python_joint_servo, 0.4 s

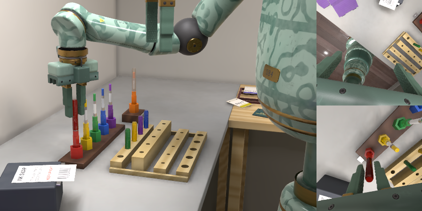R joints 31 18 -12 77 156 128 -160, 491 -311 935, 0 -1 -100, -86 -52 0, 22. L joints 85 6 -84 102 124 -119 136, 346 -42 1139, 0 0 -100, 0 -100 0, 110. Torso joints 474. Base. Camera 506 709 1238, -20 -94 -28, -98 21 2
right.servo_j([0.546, 0.316, -0.207, 1.336, 2.720, 2.234, -2.793])
right.gripper.move(0.022)
left.servo_j([1.477, 0.105, -1.465, 1.788, 2.169, -2.082, 2.377])
left.gripper.move(0.110)
torso.move(0.474)
base.move(0.000, 0.000, 0.000)

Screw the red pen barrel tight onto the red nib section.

right.servo_j([0.557, 0.356, -0.264, 1.334, 2.799, 2.207, -3.002])
